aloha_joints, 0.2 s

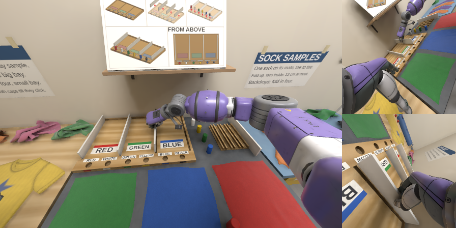R joints 102 52 -86 95 69 -35 -29, 623 -182 79, 46 -18 -87, 38 92 1, 3, tips 15 37 124, 23 55 125, 7 55 125, -10 43 56. L joints 56 99 -26 123 114 -53 -27, 400 300 202, 0 0 -100, -64 77 0, 96, tips 15 12 123, 21 -106 124, 4 -106 125, -13 -107 122. Torso joints 398. Base. Head -28 36. Camera 174 -41 493, 71 -38 -59, -47 -88 0
[0.986, 1.734, -0.449, 2.146, 1.993, -0.931, -0.476, 1.00, 0.015, 0.012, 0.123, 0.021, -0.106, 0.124, 0.004, -0.106, 0.125, -0.013, -0.107, 0.122, 1.788, 0.914, -1.508, 1.655, 1.202, -0.619, -0.503, 0.03, 0.015, 0.037, 0.124, 0.023, 0.055, 0.125, 0.007, 0.055, 0.125, -0.010, 0.043, 0.056, 0.398, 0.000, 0.000, 0.000, -0.488, 0.630]

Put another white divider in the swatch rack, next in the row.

[0.987, 1.735, -0.448, 2.146, 1.995, -0.932, -0.476, 1.00, 0.015, 0.012, 0.123, 0.021, -0.106, 0.124, 0.004, -0.106, 0.125, -0.013, -0.107, 0.122, 1.798, 0.910, -1.543, 1.635, 1.225, -0.578, -0.518, 0.00, 0.017, 0.057, 0.116, 0.021, 0.045, 0.121, 0.006, 0.045, 0.120, -0.010, 0.042, 0.056, 0.398, 0.000, 0.000, 0.000, -0.487, 0.629]
